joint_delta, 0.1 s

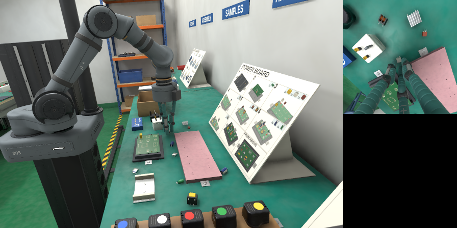R joints -55 -58 32 99 -15 57 85, -2 479 23, -1 0 -100, -22 98 0, 17. Torso joints 663. Base. Camera 775 440 396, -93 7 -36, 10 99 -7

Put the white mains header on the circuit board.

R482533499469487566526498 B500500500
